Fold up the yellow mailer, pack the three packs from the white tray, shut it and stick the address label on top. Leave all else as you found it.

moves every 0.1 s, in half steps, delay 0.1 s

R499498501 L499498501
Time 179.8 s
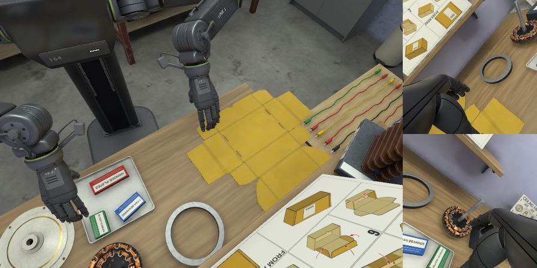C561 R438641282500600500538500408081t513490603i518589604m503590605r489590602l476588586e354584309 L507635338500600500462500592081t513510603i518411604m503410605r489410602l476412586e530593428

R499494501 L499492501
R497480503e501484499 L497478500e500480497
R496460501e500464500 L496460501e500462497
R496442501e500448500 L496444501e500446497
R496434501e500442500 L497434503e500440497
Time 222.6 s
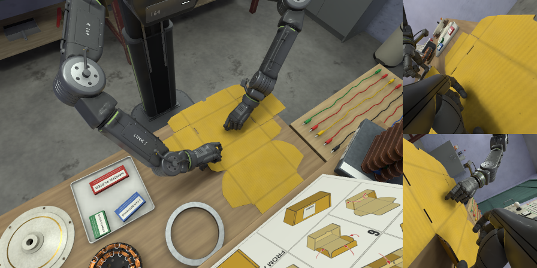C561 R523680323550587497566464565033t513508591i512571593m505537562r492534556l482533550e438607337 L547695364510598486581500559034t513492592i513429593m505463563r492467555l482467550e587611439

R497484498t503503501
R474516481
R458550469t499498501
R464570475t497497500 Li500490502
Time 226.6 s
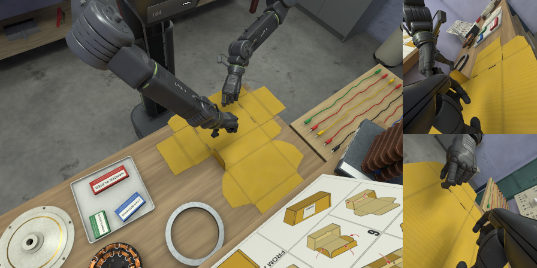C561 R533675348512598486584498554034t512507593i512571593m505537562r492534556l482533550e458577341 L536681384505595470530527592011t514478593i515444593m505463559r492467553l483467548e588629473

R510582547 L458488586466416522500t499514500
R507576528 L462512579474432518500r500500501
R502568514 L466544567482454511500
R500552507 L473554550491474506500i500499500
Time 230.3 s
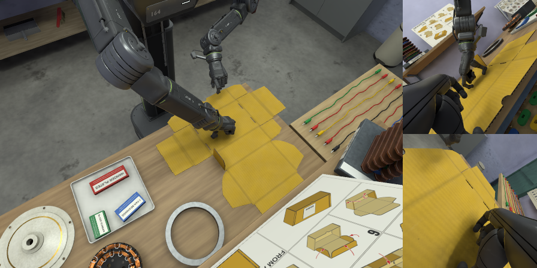C561 R535695356509599486585500553035t512507592i512571592m505537562r491534556l482533550e466594343 L528687401511590457479545587034t513492592i513429593m505463562r492466555l482467550e561651503

L505528496497498500500e436518530
Ri501500504 L509546492
L510548487
L513536482499498502500
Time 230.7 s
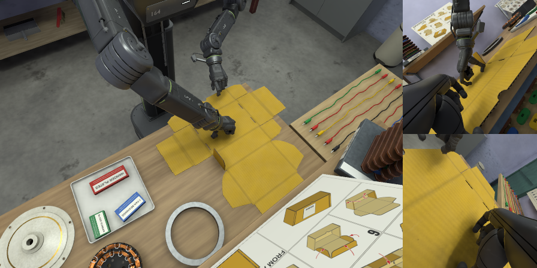C561 R535695356510599486585499553035t512507592i512570593m505537562r492534556l482533550e466594343 L528691401511589456478545586034t513492592i513429593m505463562r492466555l482467550e550654508

L517518478
L519502474
Rt504502502 L516488475
Ri502501503 L513476480
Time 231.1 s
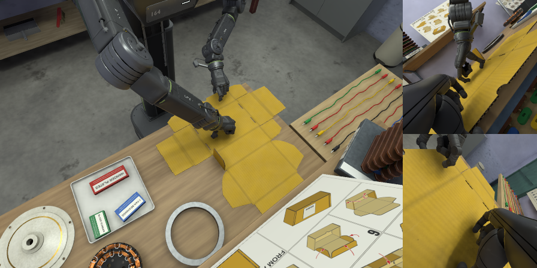C561 R535695356510599486585499553035t512507592i512570593m505537562r491534556l482533550e466594343 L531695397511589456477546586034t513493592i513429593m505463562r492466555l482467550e549656506

Rt505502502 L510466483
Ri502502503 L512460484
L517452478506500502500
Rt505503502 L521446468513500502500t500498499
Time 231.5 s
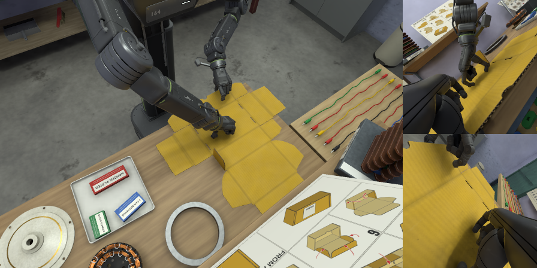C561 R535695356510598486585499553034t512507592i513571593m505537562r492534556l482533550e466594343 L533689395511589456477545586036t514494593i513429593m505463562r492466555l482467550e551656504

L529444457519500504500
L535448446524502505500t499496499
L542458437525502506500e555496406
Ri502502502 L547472430522502507500t498496499e549494404
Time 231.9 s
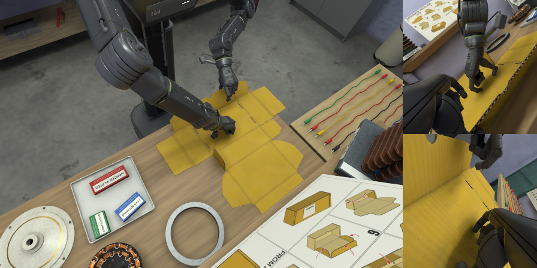C561 R535695356510598486585499553034t512507592i512571593m505537562r491534556l482533550e465595342 L537681389509593465476536590035t515494593i513429593m505463562r492466555l482467550e558656495

L548490429518500506500e539492414
L546504432512500504500t498497499
L541514441t498497499
Ri502502503 L535520449
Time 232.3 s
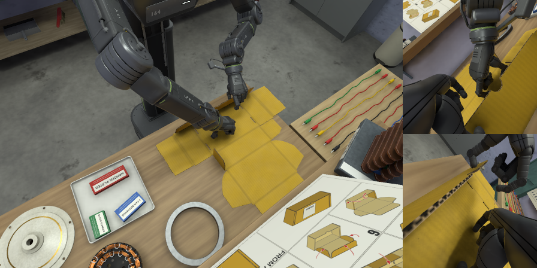C561 R535695356510599486585500553034t512507592i513571593m505537562r491534556l482533550e466594343 L544680378506596474476527593034t514493592i513429593m505463562r492466555l482467550e564655481

L529524461
L521524471
L514520481t498498499
L510516487
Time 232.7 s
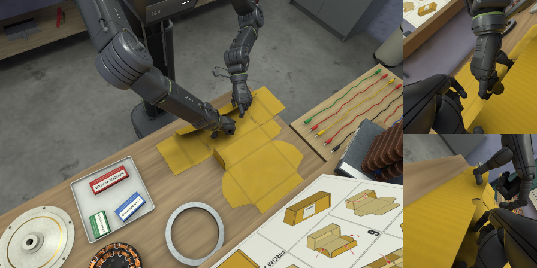C561 R535695356510598486585500553034t512507592i513571593m505537562r491534556l482533550e466594343 L547683373506597475476526593034t514493592i513429593m505463562r492466555l482467550e565655476

Lt497497500
L505506496
Rt505503502 L497494508
L485482524
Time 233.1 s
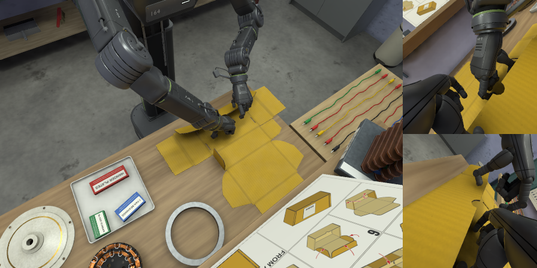C561 R535695356510598486585499553034t512508592i513571593m505537562r492534556l482533550e466595343 L547683372506597475476526594034t514493591i513429593m505463562r492466555l482467550e565655475

Ri501502503 L471474543
L461464559500502500500
L464444565500510500500t499499501
L476430559498518499500t499500501
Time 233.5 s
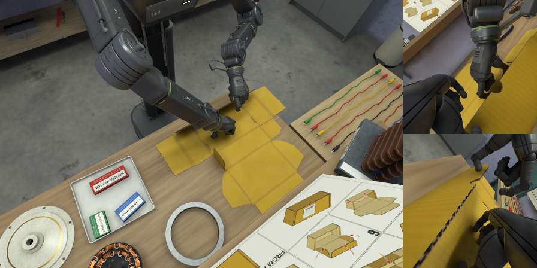C561 R535695356510599486585499553034t513508592i513571593m505537562r491534556l482533550e466594342 L543679379506597475476526594032t512490591i513429593m505463562r492466555l482467550e565655480

L500436547497530498500t500500501
L525454531495538496500t501501500
L548474519494544495500t501502500
L563486509494548495500t501502500
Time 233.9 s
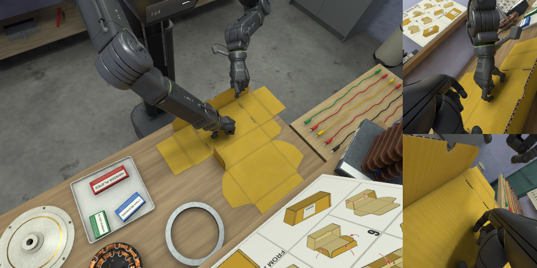C561 R535695356510599486584499554034t513508592i513571593m505537562r491534556l482533550e466594343 L543669386504596472492528596032t512491592i513429593m505463562r492466555l482467550e572648486

L572494504491550496500
L578496503491550496500
L579498501488550496500
L580498502488548496500
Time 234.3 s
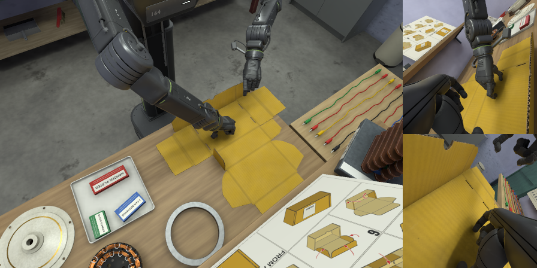C561 R535695356510599486584499554034t513507592i513571593m505537562r492534556l482533550e466594342 L553668387498595468520532593034t513492592i513429593m505463562r492466555l482467550e583633492

L582498501488546496500
L584498498489542494500
L583502489488542493500
L577510480486544492500
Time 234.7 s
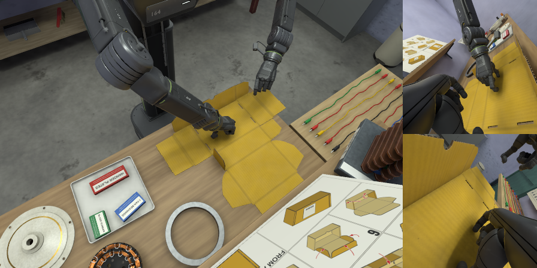C561 R535695356510599486584499554034t513507592i513571593m505537562r492534556l482533550e465594343 L566669387492593464544535582034t513492592i513429593m505463562r492466555l482467550e590618492

L568526466483548490500
Ri501502504 L565540453481548488500
L561556441481546486500e483564402
L560566433479544485500e478558382
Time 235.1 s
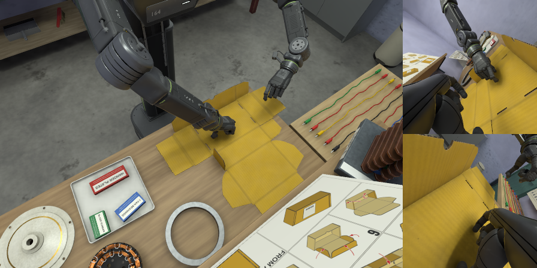C561 R535695356510599486584499554034t513507592i513571593m505537562r491534556l482533550e465594342 L577673381487590459566539565034t513492592i513429593m505463562r492466555l482467550e589624485

R496526502 L559572427480544483500
L554570428482542484500
R496524502 L537550447488530486500
Ri501503503 L517528470
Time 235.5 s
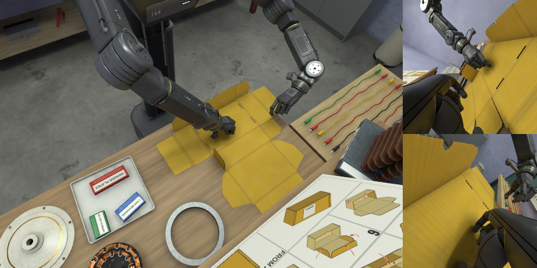C561 R535695356510599486584499554034t513507592i513571593m505537562r492534556l482533550e465594342 L587684370483586453582540542034t513492592i513429593m505463562r492466555l482467550e585633464

hold
Rt504504502 L502504497500502497500
hold
hold
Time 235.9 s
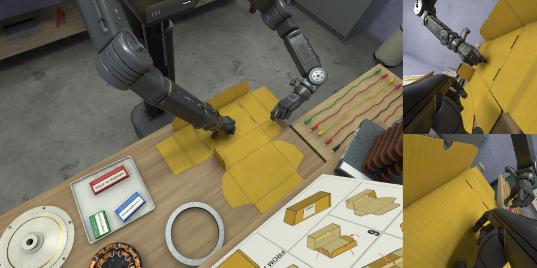C561 R535695356510599486584499554034t513507592i513571593m505537562r492534556l482533550e465594342 L588686367483586452585538538034t513492592i513429593m505463562r492466555l482467550e583634455

hold
hold
Rt504504502 L497522498501500498500
Ri500503503 L494540495
L490542493
